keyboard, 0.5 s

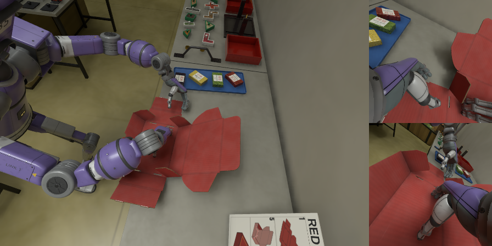R -65 729 369, 0 100 -3, 32 3 95, 96, tips 15 -12 123, 21 106 124, 5 104 125, -12 107 121. L 7 701 556, -9 61 -79, -89 -40 -21, 67, tips 15 -6 125, 21 -88 125, 4 -88 125, -13 -90 122. Base. Camera 1528, 5 83 55, 100 -6 0

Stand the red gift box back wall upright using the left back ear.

R> middle 0 4 0 L> d13 r36 s36 k17 e7 l10 x1 ring 3 -1 0
